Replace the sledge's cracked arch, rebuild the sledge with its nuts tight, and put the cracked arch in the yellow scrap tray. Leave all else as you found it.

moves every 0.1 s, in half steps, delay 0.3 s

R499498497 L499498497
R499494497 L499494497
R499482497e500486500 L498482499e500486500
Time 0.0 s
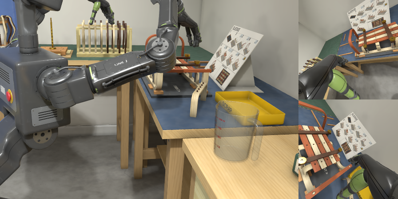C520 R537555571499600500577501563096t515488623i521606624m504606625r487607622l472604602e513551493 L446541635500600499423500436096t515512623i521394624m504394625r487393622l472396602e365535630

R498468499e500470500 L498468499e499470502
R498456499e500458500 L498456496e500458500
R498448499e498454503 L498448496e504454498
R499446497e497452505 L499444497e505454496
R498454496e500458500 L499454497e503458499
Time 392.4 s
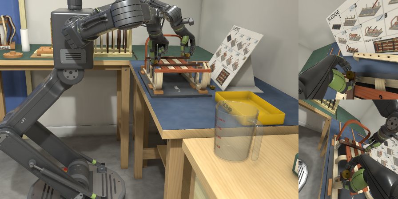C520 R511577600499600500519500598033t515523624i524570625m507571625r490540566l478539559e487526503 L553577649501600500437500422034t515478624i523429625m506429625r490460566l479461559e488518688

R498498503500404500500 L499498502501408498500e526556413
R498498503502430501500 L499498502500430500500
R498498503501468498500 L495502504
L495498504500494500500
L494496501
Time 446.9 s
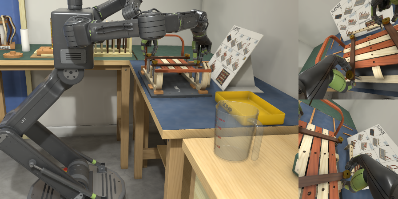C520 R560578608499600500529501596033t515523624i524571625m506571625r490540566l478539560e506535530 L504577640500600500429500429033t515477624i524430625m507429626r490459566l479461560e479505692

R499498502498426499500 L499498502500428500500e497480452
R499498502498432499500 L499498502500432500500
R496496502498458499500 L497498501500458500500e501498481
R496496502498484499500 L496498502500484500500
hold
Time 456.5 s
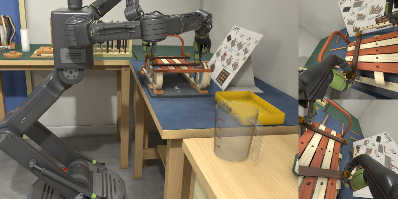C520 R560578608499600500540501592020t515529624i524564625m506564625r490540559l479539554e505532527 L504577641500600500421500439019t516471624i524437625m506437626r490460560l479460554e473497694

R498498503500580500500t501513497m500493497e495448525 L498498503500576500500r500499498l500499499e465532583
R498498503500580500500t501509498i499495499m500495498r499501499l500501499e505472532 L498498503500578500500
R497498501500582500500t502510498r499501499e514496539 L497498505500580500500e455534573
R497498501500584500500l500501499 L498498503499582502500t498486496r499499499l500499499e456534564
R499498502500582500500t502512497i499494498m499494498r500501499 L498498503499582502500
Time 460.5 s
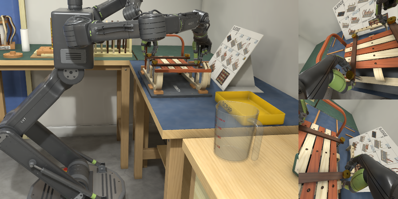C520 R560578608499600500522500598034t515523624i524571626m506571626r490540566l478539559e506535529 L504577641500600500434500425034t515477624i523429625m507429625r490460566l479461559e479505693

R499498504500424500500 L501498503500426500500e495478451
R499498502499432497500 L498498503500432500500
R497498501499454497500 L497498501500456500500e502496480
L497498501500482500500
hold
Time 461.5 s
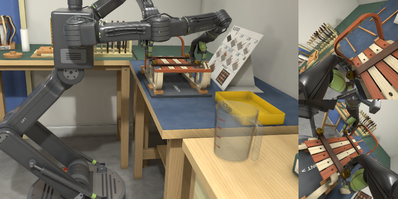C520 R560578608499600500441499581034t515523624i524571626m506571626r490540566l478539559e512538558 L504577641500600501514501401034t515477624i523429625m507429625r490460566l479461559e480499677

R496496499500502500500t500512500i500493499m500491499 L497498501500502500500t500489500i500511500m500511500
Rt500502499i499496498m500498498 L498498499498504499500t500499500i500499500m500501499
R497500498500502500500t501507497i498494498m500496497r500500498l501500499 Lt501493497i499501498m499503497r500500498l500500499
R497498498500508500500t501512495i498491497m499493496r500500497l501500497 L498500499500508500500t501487495i499504497m499505496r500500497l500500497
R498498499500534500500t502514496r500500497 L497500501500532500500t501487496i499506498m499507497r500500497
R497498498500560500500r500500497l501500497 L497498501500558500500i499507499m500507498r500500497l501499497
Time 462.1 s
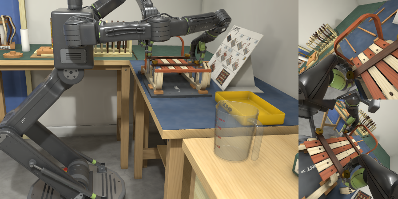C520 R560578608499600500442499581021t515529625i525565626m507564626r490540566l478539559e512538558 L504577641500600500512500401021t515472625i524435626m507436627r490460566l479461559e479498677

R497496498500574500500m500495498r500500497 L497496501500572500500r500500497
R497496498500584500500r500500497l500500498e476490404 L497498501500582500500t500492498i499505499m500505498r500500497l501499498
R497496501501592498500r500500497l500500498e471468412 L497498501500592500500r500500497l500500498
R496496499501594498500 L497498501500594500500i500504499m500504498l500500498
R494496501501588498500r500501497l500501498 L497498501498586499500t500490497i500505498m500505498r500499497l500500498e474506570
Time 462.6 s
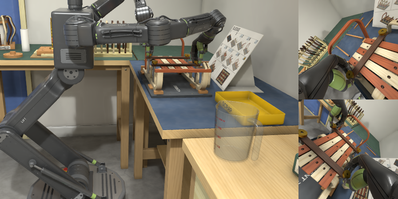C520 R560579608499600499483500599019t514530624i524564626m506563625r490540561l479539555e509538537 L504577641500600500467500406020t516471624i523435625m506436625r490460561l479460555e477497684

R496496502500582500500 L497498501498580499500t499492498i500504499m500504499l500499498
R496496502502580501500e483446493 L496498502500580500500
R496496502501580498500i498491497r499501499l500501499 L496498502500578500500r500499499l500499499
R496496502500580500500 L496498502500578500500i499505499m500505498e465534580
R495498504500580500500e499448543 L497498501500578500500
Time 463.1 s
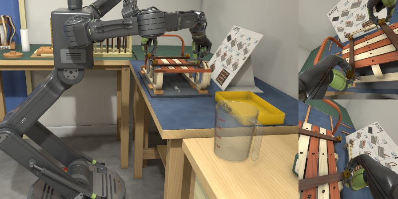C520 R560578608499600499555501584019t514530624i524564626m506563625r490541557l479540552e504529526 L504577641500600500411500453020t515471624i524435625m506436625r490459557l479459552e472498698

R496496502498582499500t504513496i499491498r500502499l500501499 L499498502500582500500t500491498m500506498r499499499e455532569
R496496502498584499500 L498498503498584499500t500492498m500505498
R496496502500582500500 L496498502498582499500t500491498r500498499e466536549
R498498503500578500500 L499500502500576500500t500490497i499506498m500506498
R498498503497574501500e508486576 L499498502500572500500t500488497i499507498r500499500
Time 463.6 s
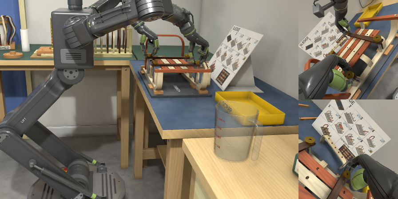C520 R560578608499600500599501516019t514530624i524564626m506563625r490543556l478542551e503514537 L504577641500600501406500534020t515471624i524435625m506436625r490458556l478458551e460509722

R498498503497574501500 L498498499499574502500m500507497e514574526
R498498503499578502500 L498500499499578502500e531602519
R498498503500580500500t505513496 L499500502500580500500t499491498i499504499m500504499e538604504
R497498501500588500500 L498498499501588498500i499505499e553602483
R497498501499600502500 L498498499500600500500t499490497i499506498m500505498
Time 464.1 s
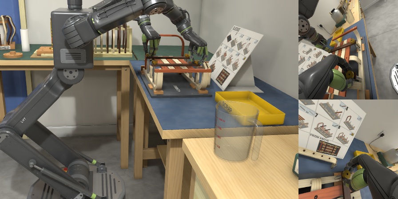C520 R560579608500600500585500447019t514529624i525564626m506563625r490543556l478542551e505512556 L504577641500600500451500587020t515471624i523435625m506437625r490457556l478458551e460525730

R496498502499592502500 L498500499500592500500t500489497i499507498m500507497
R496498502499552502500 L498500499498554499500t500488496
Lt500490498m500506498
Lt499493498i500505499m500505498
L498498499
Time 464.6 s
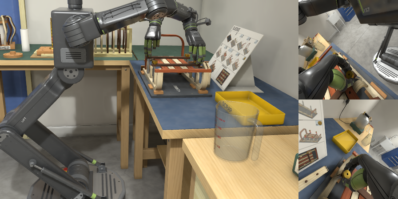C520 R560579609500600500521500402019t514529624i525564626m506563625r490543556l478542551e507519575 L504577641500600500529500596020t515470624i523435625m506436625r490457556l478458551e472541723

Rt503508498i499494498m500497499 Lt500495499i500503499m500503499
Rt500501500i500499500m500499500 L498498499502498501500t500499500i499500500m500501500
R497496501502482501500t500498500i500502500m500502500 L498498499503480499500t500501500i499498500m500498500
R497496501502440501500t500496500i500503500m500504500 L497500501501440498500t500503500i500496500m500496500
R497498498501408498500t500494500i499507500m500506500r500499501l500499501e493458422 L497498501500410500500t500505500i500494500m500494500r500501501l500501501e446470543
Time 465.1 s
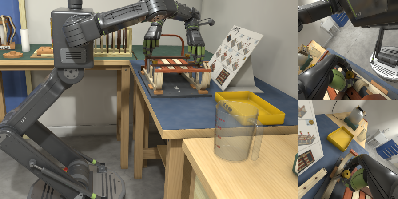C520 R560579609499600499518500402019t515529624i525564626m506563625r490543556l478542551e507520576 L504577641500600500532500595020t514471624i524435625m506436625r490457556l478458551e473541723

R495496497501404498500t500496500i499506499m500506499r500499502 L497496498498406499500t501505500r500500503l500500503
R495496497500410500500i499503500m500504500r500498506l501498505 L495496497500410500500i500499500r500501504l500501504
R499498497502416501500m500501500r500499504l501499503 L498496496500414500500r500503505l501503504
R499500497502418501500i500499500r500499507l501499505e493498422 L499498497500416500500r500502505l501502504
R499500497500418500500l501499504 L499498497500418500500r500501505l501501504e506456485
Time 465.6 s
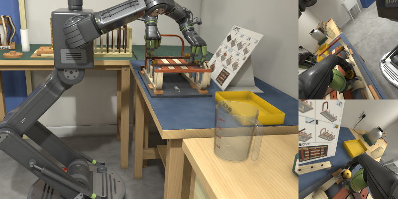C520 R560579609500600500569500427032t514524624i524571626m506570625r490542557l478541551e505512561 L504578642500600501476499597032t514476624i523429625m506430626r490457557l478459552e464536730

R498498496500418500500r500499503l500499504 L498498496500416500500
R498498496502412501500t501500501r500500501l500500502 L498498496500408500500r500500502e538450451
R498498496502408501500r500500501 L498498496500406500500l500500501
R498498496501412498500e494536445 L499496497500410500500
R499498497501418498500 L499498497500416500500
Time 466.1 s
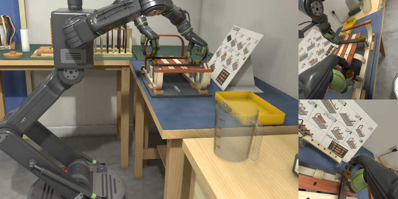C520 R560578609499600499600501507033t514523624i524571626m506571625r490540565l478539559e503514536 L504578641500600500410499543033t515477624i523429625m506429626r490460565l479461559e465522725

R500498500502420501500 L498498499500420500500
R500498500502420501500e516572487 L498498499502420501500e543474420
R500498500500418500500 L498498499502418501500e532466418
R499500497500416500500 L498498499502416501500e514444413
R497498501501410498500 L497498501500410500500e507446415
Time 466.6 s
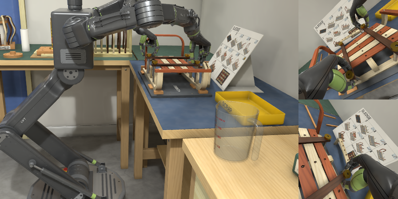C520 R560578608499600500570501571033t515523625i524571626m506571625r490540566l478539559e502523526 L504577641500600499404500472033t515477624i523429625m506429626r490460566l479461560e476515709

R496498502501404498500 L497498501501404498500e507460420
R498498503501408498500 L499498502500410500500e505474433
R498498503501420498500 L499498502500422500500e497476447
R498498503498426499500 L499498502500428500500e496482456
R497498501498438499500 L497498501500440500500e497486466
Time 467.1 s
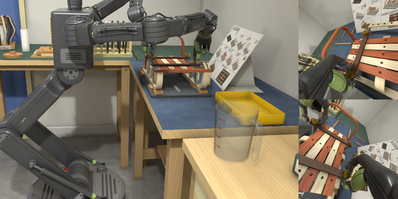C520 R560578608499600500496500600033t515523625i524571626m506571625r490540566l478539559e508537535 L504577640500600500456500410033t515477624i523429625m506429626r490460566l479461560e480503687

R497496501498466499500 L497498501500466500500
R497496501498490499500
L497498501
hold
hold
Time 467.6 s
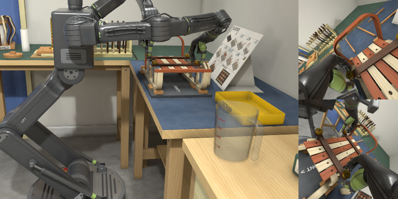C520 R560578608499600500441499581033t515523625i524571626m506571625r490540566l478539559e512538558 L504577641500600501513501401033t515477624i523429625m506429626r490460566l479461560e480498676

Rt500503500i500497500m500498501 Lt500498500i500502500m500503499
Rt500513500i500487500m500489501 L499498502498502499500t500488500i500511500m500513499
R497498501500502500500m501488500 Li500511500
R497498501500508500500t500503499i500498499m500498499 L497498501500508500500t500494500i500506500m500504500
R498500499498532499500t500508496i499499498m500499497r500500498l500500499 L497498501500532500500t500497498i500499499m500500498r500500499l500500499
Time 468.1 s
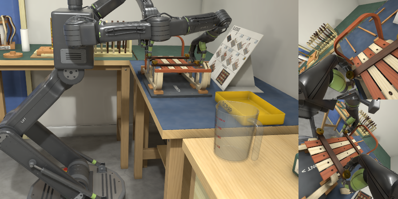C520 R560578608499600500441499581029t515525625i524569626m506569626r490540566l478539559e512537558 L504577641500600501513501401030t515476624i523431625m506431625r490460566l479461560e479498676

R498500499500558500500t501515495i498496498m499496497r500500497l501500497 L497500498500558500500t501491496i499501498m500502497r500500497l501500497
R496498499501570498500t502515495i498494498r500500497 L496500499500570500500t500491497
R496496499501580498500t502514496i499493498m500493498r500500497l501501497 L496498502500580500500t499491498i499505499m500505499r500500497l501499497e482488536
R496496502500590500500r500500497e474476417 L498498503500590500500m500506499r500500497l501500497
R496498502500594500500r500500497l500500498 L496498502500592500500t499490498i500506499m500507499l500500498
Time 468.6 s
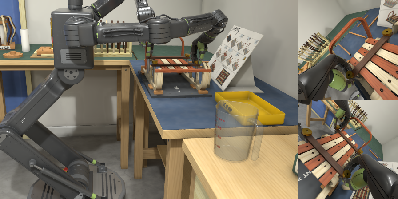C520 R560579608499600500468500595020t515530624i524565625m506566625r490540564l479539557e511538548 L504577640500600500482500402021t517470624i524435625m506435625r490460564l479461558e478498679

R496496502500588500500r500500497l500500498 L496498502498586499500t499488497m500507498r500500497l500500498
R496496502500582500500e480450476 L498498503498582499500t498489497m500506498l500500498
R498498503500580500500r500501497l500501498 L498498503500578500500t499488496r500499497l500499498
R496498502500580500500 L496498502500578500500t499487496m500507497l500499498e468524578
R498496503500580500500 L498498503500578500500i499505498
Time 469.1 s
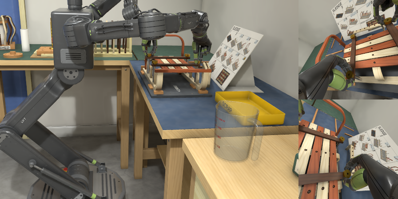C520 R560579608499600499553501585020t515530624i524565625m506566625r490540559l479540554e504529526 L504577641500600500412500452020t516471624i524436625m506436625r490460559l479461554e471498698

R498498503500580500500r500501499l500501499e497448539 L498498503500578500500r499499499l500499499
R497498501500584500500 L498498503500580500500e456532572
R497496501500586500500 L498498503499584502500
R499498502500582500500t503513496r499501499l500500499e508474569 L499498502499580502500r500499499l500499499e466534549
R499498502500576500500 L501498503497574501500
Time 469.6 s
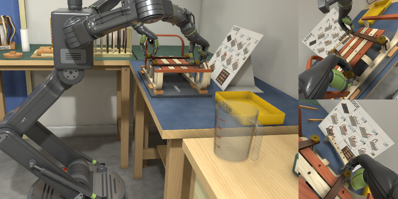C520 R560579608499600500597501525020t515530624i524564625m506566625r490542557l478542552e502515533 L504577641500600501403500525019t516470624i524436625m506435625r490458557l478459551e462506718

R497498501500572500500 L501498503498570499500
R497498501500572500500 L500498500500570500500e509564526
R499498502500574500500e507500575 L501498498499574502500e527590521
R499498502499576502500 L500498500499576502500e536602510
R500498500499582502500 L500498500499582502500t498488497r500499500e546602493
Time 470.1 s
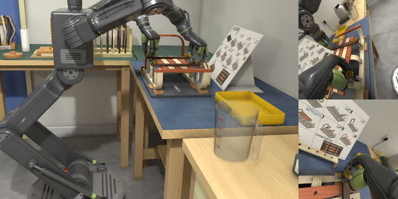C520 R560579609500600500589500455020t515530624i524564625m506565625r490542556l478542551e504511551 L504577641501600501443500582019t516470624i524436625m506435625r490458556l478458551e458518728

R498498499500592500500 L500498500501592503500e556584471
R498498499500598500500 L501498498501600503500
R498498499500566500500 L499498497499568502500
R498498499500526500500 L498498496499528502500
L497498498
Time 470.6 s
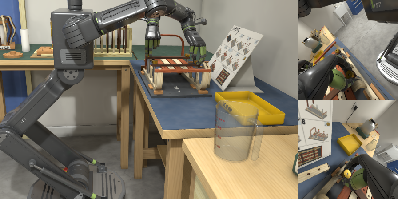C520 R560579609499600500529500404020t515530624i524564625m506565625r490542556l478542551e506518573 L504578642501600501520499598019t516470624i524436625m506435625r490457556l478458550e470540725

hold
Lt497492497i499504499m500505498
hold
L498498496
R499496497 L499498494t498492498
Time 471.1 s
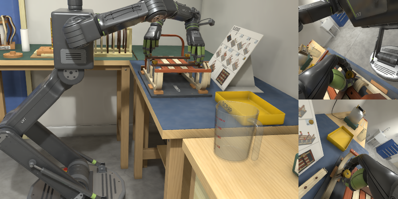C520 R560579609499600500518500402020t516530624i524565625m506565625r490542556l478542551e506520576 L504578642500600500532500595020t516470624i524436625m506435625r490457556l478458550e472541723

hold
Lt499489498m500506499
Lt499488497
Lt499486496i499504499m500507498
Rt501507498i499496499m500496498 Lt500492498i500502500m500504499
R498496496500498500500t500501500i500499500m500499500 L498498496500498500500t500499500i500501500m500500499
R499496494500476500500t500498500i500502500m500502500 L498498496500478500500t500502500i500498500m500498500
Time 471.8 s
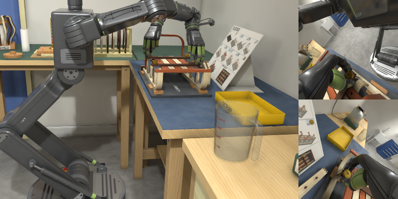C520 R560579609499600500518500402020t515530624i524565625m506566625r490542556l478542551e506520576 L504578641500600500532500595020t515471624i524436625m506436625r490457556l478458550e473541722

R499498494501436498500t500497500i500504500m500504500e498464443 L499498497502436501500t499504500i500496500m500496500
R496498495501408498500t500495500i500506500m500505500r500499502l500499501 L498498496502406501500t500504500i500495500m500496500
R493496495502406501500t500495500i500504500r500499504l500499504 L495496497501406498500m500497500e452458535
R495498497502412501500l501498506 L495496497498412499500t500502500m500498500r500501502l500501501
R498498499500418500500t500499500r500499506l501500504e490488426 L498498499498416499500i500499500r500502503l500501503
R498500499500418500500i499500500l500500503 L498500499500418500500i500499500m500499500r500502507l501502506
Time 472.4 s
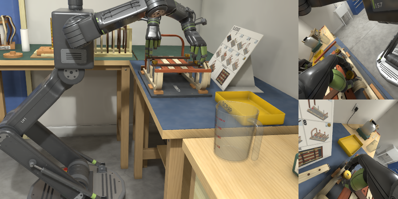C520 R560579608500600500563500423030t515525624i524570625m506570626r490542557l478541551e505512560 L504578641499600501482499598029t515475624i524432625m506431625r490457556l478458550e464535729

R499498497500420500500r500499505l500500502 L499498497500420500500r500500504l501501504e507454483
R498498496502416501500r500500502 L498496496500416500500i500499500r500500503
R498498496502412501500r500500502l501500501e490524426 L498496496500410500500r500500502l500500502e537452453
R498498496503412499500l501500501 L499498497500408500500
R499498497501416498500 L499498497500414500500r500500502
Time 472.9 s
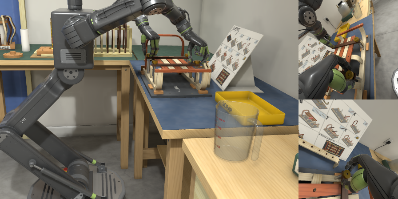C520 R560578608499600499600501490033t515523624i524571625m506571626r490540565l478540558e503513540 L504577641500600500418500558032t515477624i524430625m507429625r490459562l478460556e463524727

R499500497500422500500l500499501 L499498497500420500500r500500502l500500502e549464425
R500498500500424500500 L498498499500422500500
R500498500500422500500e515570486 L497500501502422501500r500501501
R498498499500420500500e521590498 L498498499502422501500r500501501l501501501e535476424
R498498499500416500500e526598523 L498498499500416500500e521456417
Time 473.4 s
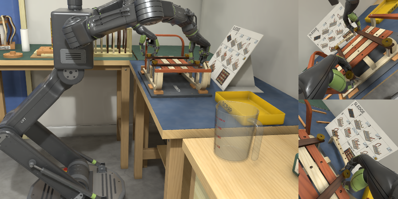C520 R560578608499600500577501564033t515523624i523570625m506571626r490540566l478539559e502523526 L504577640501600500402501482032t515477624i524429625m507429625r490459565l478460559e475514709

R498498499500410500500e529578549 L498498499500408500500e505442411
R498500499500402500500 L497498501500404500500e505458419
R499498502501404498500 L497498501500406500500e503470429
R499496504501408498500 L499498502500410500500e497470437
R498496503501436498500 L499498502500438500500e493476457
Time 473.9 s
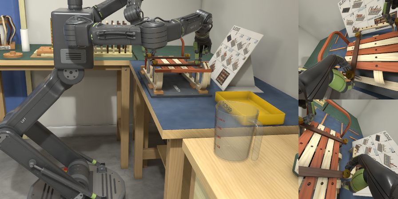C520 R560579607498600500509501600033t515523624i523571625m506571626r490540566l478539559e509543535 L504577640501600500445501416032t515477624i524429625m507429625r490460566l479461560e480503687

R496496502500472500500 L499498502500474500500
R496496499498494499500
L496498499
hold
hold
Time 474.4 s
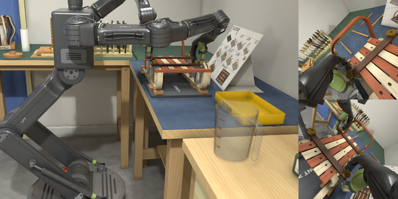C520 R560579608498600501453498589033t515523624i523571625m506571626r490540566l478539559e512541551 L505577640500600501497501400032t515477624i524429625m507429625r490460566l479461560e479498677

hold
L498498503
R498500503 L498498503
L498498503
hold
hold
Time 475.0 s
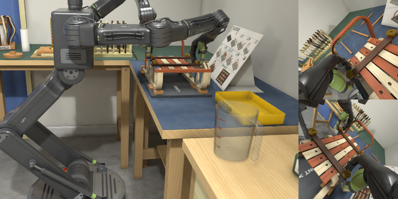C520 R560578608499600500454499589033t515523624i523571625m506571626r490540566l478539559e512541551 L504577640500600501497501400032t515477624i524429625m507429625r490460566l479461560e479498678

R496496502t500502500i500498500m500497500 L499498502t500497500i500501500m500502500
R496496502500502500500t500512500i500488500m500487500 Lt500488500i500511500m500512500
L499498502500502500500t500488500m500512500
R497498501500508500500t500510500i500494500m500494499 L499498502500508500500t500495500i500510500m500504500
R497500501498532499500t501507497i499497498m500496497r500500499 L497500501498532499500t501492497i499502499m499504497r500500499l500500499
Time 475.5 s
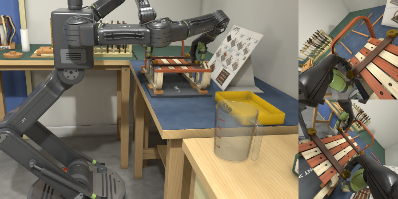C520 R560578608499600500454499589025t515526624i524567626m506566626r490540566l478539559e512541551 L504577641500600501497501400025t515473625i524433625m507433626r490460566l479461560e479498678

R498500499498560499500t502521492i498491496m499491495r500500497l501501498 L497500501498558499500t502478492i498506497m499510495r500500497l500500498
R497500498500572500500t504533486i497484494m499485493 L497500501500572500500t504467485i497512494m499516492l501500497
R496498499502574501500t505534485i497483494m499483492r500500497l501501497 L497498501500574500500t502473490i498511496m500513495r500500497e483492539
R497498501500574500500t505532486i498482494r500500497 L497498501500574500500t501477491m500512495r500500497l501499497
R496498502500572500500t506532486r500500497l500500498e481482450 L499498502500572500500r500500497
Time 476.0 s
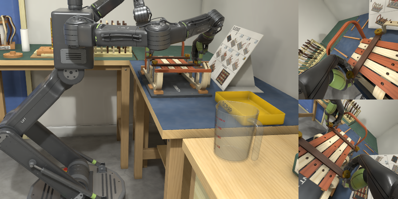C520 R560579608499600500490500599018t514530624i524564625m506563625r490540564l479540558e510543538 L504577641500600500460500408018t516469624i524436625m505436625r490460564l479461558e477497683

R496498502501574498500i497482493r500500497l500500498 L498498503500572500500r500500497l500500498
R494498501500574500500l500500498 L498498503498572499500r500500497l500500498
R496498502500574500500r500501497l500501498 L499498502498572499500
R496498502498574499500e496464502 L499498502500572500500t499477491i498510497r500499498l500499498e469522571
R497498501498574499500t508532486r500501498l500501498 L497498501500572500500t498475491i498511497
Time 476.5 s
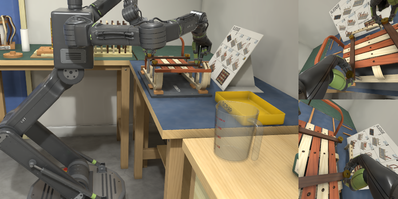C520 R560579608499600501556500583018t513531624i524563625m506563625r490540560l478540554e505539525 L504577641500600500411500455018t517469624i524436625m505436625r490460559l479461554e472499699

R497498501499568502500 L497498501500568500500t498472488i498513496m500513494r499499498
R497496501500544500500 L499498502498542499500t498469487i498515495m500515493r499499499l500499499
Rt510532486r500501499 Lt497468485i498516494m500516493
L498498499500502500500m500515493r500498499l500499499
Lt495468485
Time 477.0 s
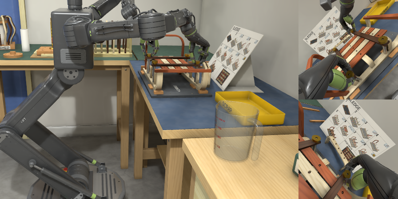C520 R560579609500600501593500538018t511530624i524563625m506564625r490541557l478541552e505532528 L504577641500600500401500511017t520469624i524436625m505437625r490459557l479459552e464506716

Rt512533486r499501499l500500499
Rt510525491i498488496m499486494r500501499 Lt495476490i498512496m500511495
Rt503509498i499496499m500495498r501500500l501500500 Lt498491498i499504499m500504499
R498498499499500502500t500499500i500501500m500501500r500499501l500500501 Lt500501500i500499500m500499500
Rt500497500i500503500m500503500 Lt500503500i500497500m500497500
R498494499500502500500t500496500i500505500m500504500 L497494501t500504500i500495500m500495500
